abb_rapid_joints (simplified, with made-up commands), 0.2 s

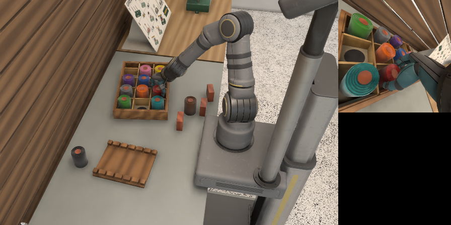R joints 76 22 42 131 61 -14 -70, 396 -235 871, 0 -3 -100, 80 -60 2, 47, tips 13 9 105, 18 68 105, 3 68 106. Torso joints 541. Base. Camera 135 865 1878, 13 -69 -71, -98 -19 0
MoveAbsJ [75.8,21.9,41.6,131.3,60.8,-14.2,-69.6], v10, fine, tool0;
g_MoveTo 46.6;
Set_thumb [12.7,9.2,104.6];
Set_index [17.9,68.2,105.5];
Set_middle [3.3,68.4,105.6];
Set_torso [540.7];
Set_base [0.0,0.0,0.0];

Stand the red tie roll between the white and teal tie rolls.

MoveAbsJ [76.0,22.1,41.7,131.3,60.5,-14.3,-69.4], v10, fine, tool0;
g_MoveTo 48.9;
Set_thumb [12.8,8.8,104.5];
Set_index [17.8,69.5,105.4];
Set_middle [3.4,69.7,105.5];
